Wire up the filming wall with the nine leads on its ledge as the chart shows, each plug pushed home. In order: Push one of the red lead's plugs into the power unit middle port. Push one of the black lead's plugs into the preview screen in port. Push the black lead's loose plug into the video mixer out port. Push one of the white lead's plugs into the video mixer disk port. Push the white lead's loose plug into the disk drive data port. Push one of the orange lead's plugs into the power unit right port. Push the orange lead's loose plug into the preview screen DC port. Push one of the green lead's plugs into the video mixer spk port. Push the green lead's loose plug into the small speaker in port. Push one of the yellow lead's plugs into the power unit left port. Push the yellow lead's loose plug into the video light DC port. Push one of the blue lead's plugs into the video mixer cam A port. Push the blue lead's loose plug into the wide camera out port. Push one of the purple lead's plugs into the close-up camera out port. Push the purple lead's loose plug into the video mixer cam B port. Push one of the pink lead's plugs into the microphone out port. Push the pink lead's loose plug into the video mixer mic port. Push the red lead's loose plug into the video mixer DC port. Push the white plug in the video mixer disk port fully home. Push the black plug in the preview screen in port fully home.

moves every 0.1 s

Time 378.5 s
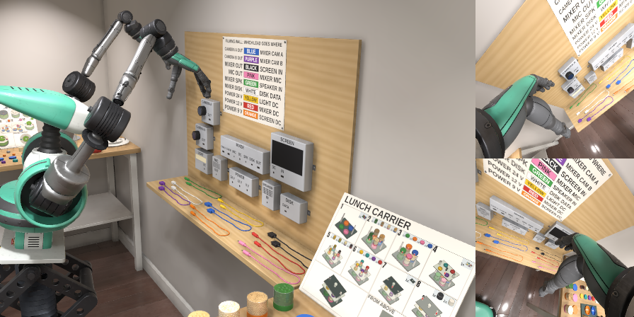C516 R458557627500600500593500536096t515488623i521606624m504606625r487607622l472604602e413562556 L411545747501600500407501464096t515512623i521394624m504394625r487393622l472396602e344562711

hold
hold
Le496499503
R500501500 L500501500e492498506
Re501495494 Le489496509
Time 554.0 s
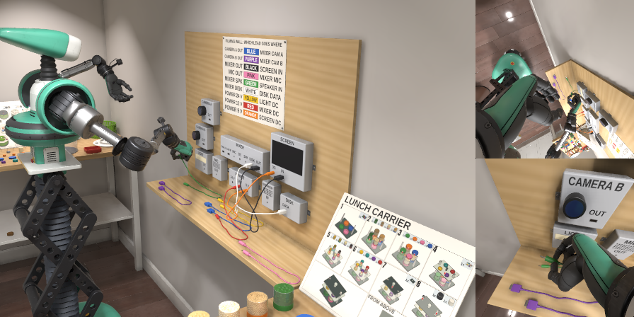C516 R434647761479585548592500539000t517536606i519556608m506545562r490543556l478542551e411609642 L370581814579520442505404473020t515471624i521436625m504435625r488435622l472433609e256578818

R514461466499512501500e501481475
R515461466500512500500e500480476
R515461466500512500500e499480477
R516462465500513501500e498479478
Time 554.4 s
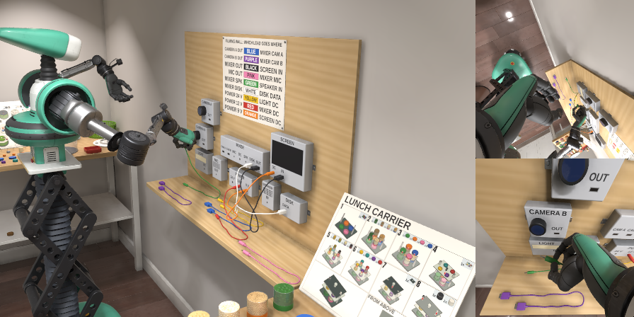C516 R440633749487585551597500524000t517536606i519556609m506545562r490543556l478542551e411600632 L370582814579520441505404473020t515471624i521436625m504435625r488435622l472433609e256578818

R516464464500514501500e497479478
R517472462499515499500
R519482461499516498500
R520493461499518498500
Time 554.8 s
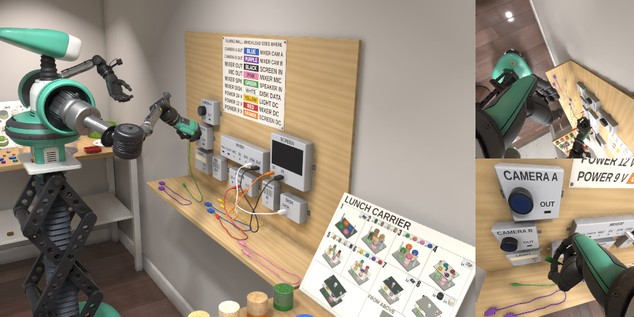C516 R449619731500585552600499500000t517536606i519556609m506545562r490543556l478542551e409593622 L370582814579520442505404473020t515471624i521436625m504435625r488435622l472433609e256578818

R519501462499518498500t503521486i505480484
R519504463498518497500i505479483
R519506463498518497500i505480484
R519505464498518497500t503517489i504483487l500500499
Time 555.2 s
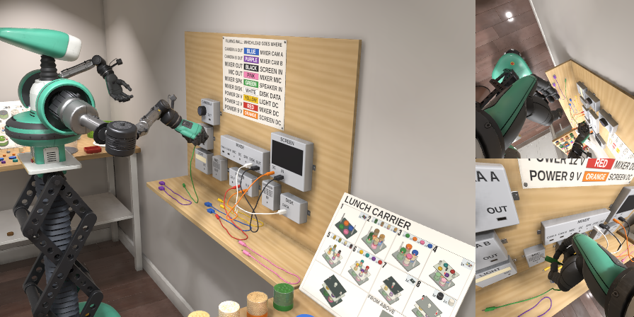C516 R458620715517586549596495474000t517536606i518556609m506545562r490543556l478542551e405589615 L370581814579520442505404473020t515471624i521436625m504435625r488435622l472433609e256578818

R518505464498519497500t503517490i504483488
R519505464498519497500t503517489i504483487
R519506464497518498500t502515491i504485489
R519505464497518498500t502514492i503485490
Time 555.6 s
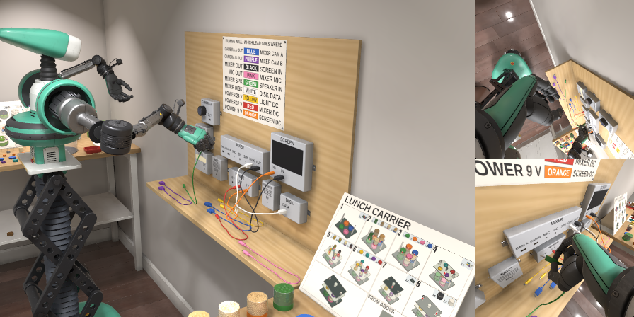C516 R467622700533586539586490450000t518536606i518556608m506545562r490543556l478542550e403587612 L370581814579520442505404473020t515471624i521436625m504435625r488435622l472433609e256578818

R518505464497518498500t502511494i503488492
R519505464497518498500t501510495i502489493e500497499
R519505464497518498500
R520505465497518498500l501500501
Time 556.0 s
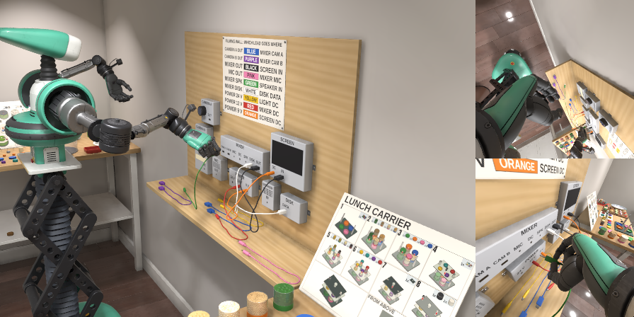C516 R476625684544586526569486430000t518535606i518556608m506545562r490543556l478542550e403586611 L370582814579520442505404473020t515471624i521436625m504435625r488435622l472433609e256578818

R520507467497518499500t501511494i502488492
R524508475497516499500
R528510488497512499500t501513493i501487491
R529511500498507499500t502516491i499485489
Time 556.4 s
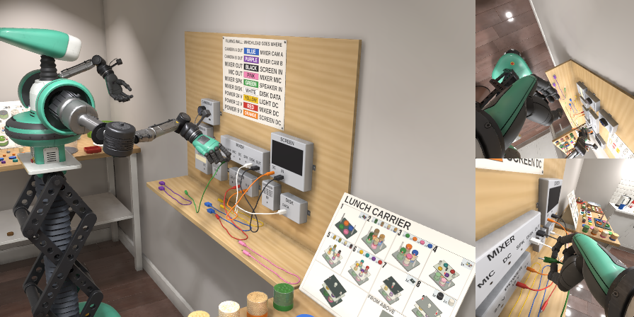C516 R487628673550586512552482416000t517535607i523555608m506545562r490543556l478542551e405591616 L370581814579520442505404473020t515471624i521436625m504435625r488435622l472433609e256578818

R526510509t503518489i499483488
R518507510t504520487i503481486
R508503506t504521486i505480484
hold
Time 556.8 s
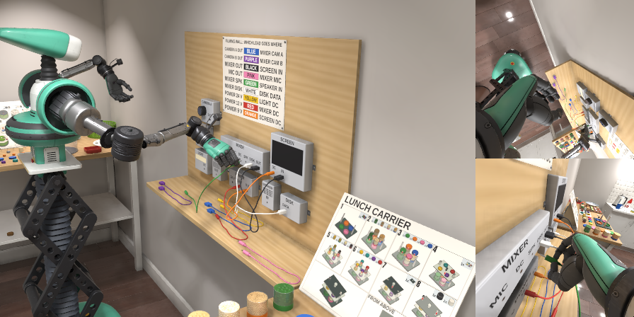C516 R494631676550586510550481415000t517536606i519556608m506545562r490543556l478542551e409595623 L370582814579520442505404473020t515471624i521436625m504435625r488435622l472433609e256578819

Rt503517490i504484488r500500499l500500499
Rt502512494i503488492m500501499r500501498l500501499
Rt501509495i502490493r500500499
hold
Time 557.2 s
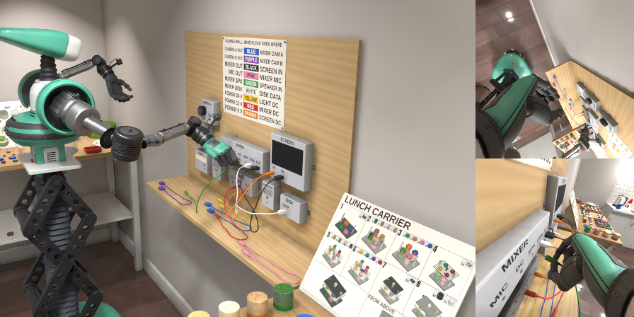C516 R494631676550586510550481415000t518536606i519556608m506546561r490544555l478543550e409595623 L370581814579520442505404473020t515471624i521436625m504435625r488435622l472433609e256578818

Rm500499501l500499501
hold
R501500501499500501500
R503500502498501502500
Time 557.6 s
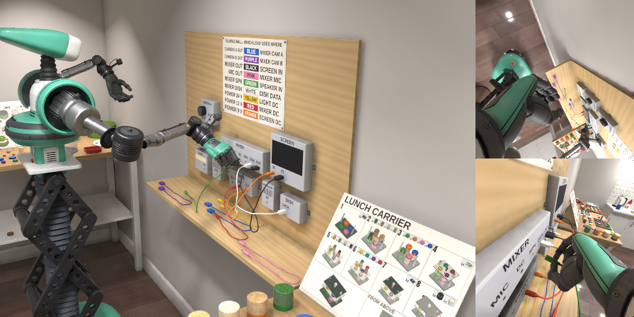C516 R495632677549586509550480416000t518535606i519556608m507545562r490543555l478542550e409595623 L370581814579520442505404473020t515471624i521436625m504435625r488435622l472433609e256578819

R505501503498501503500
R505502504498501504500
R505502504498501504500
R505501504498501503500
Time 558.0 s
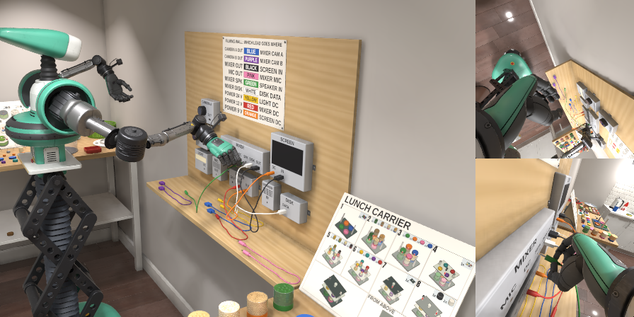C516 R496632678545589506550480415000t518535606i519556608m507545562r490543555l477542550e411597628 L370582814579520442505404473020t515471624i521436625m504435625r488435622l472433609e256578819

R505500502
R505500503499500501500
R504500502
R502500501
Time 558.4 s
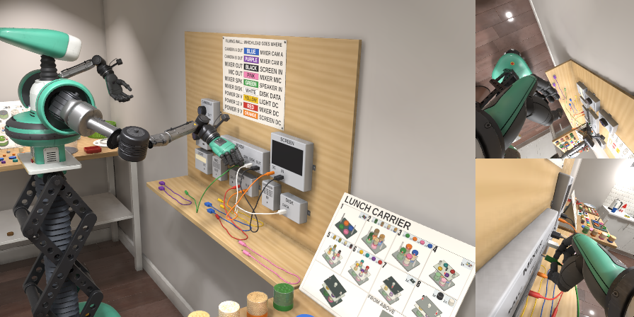C516 R498633679544590504550480416000t518535606i519556608m507545562r490543555l478542550e412597631 L370581814579520442505404473020t515471624i521436625m504435625r488435622l472433609e256578819

hold
Rt502513494i503487492r500500501
Rt502516492i503485490
Rt503518490i504483488l501500500
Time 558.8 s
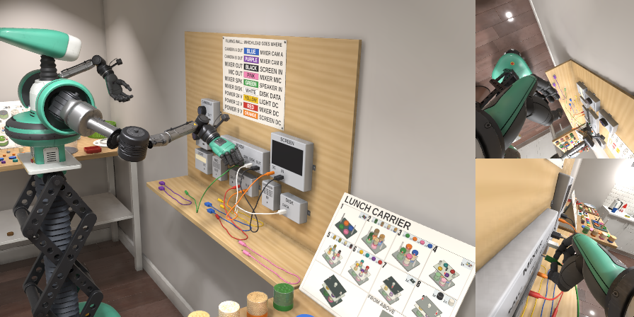C516 R498633679544590505550480416000t518535606i519556608m507545562r490543556l478542551e412597631 L370581814579520442505404473020t515471624i521436625m504435625r488435622l472433609e256578818

Rt503519488i504482486
R501499501t504522486i505479484
R502497501i505479483
R502495502
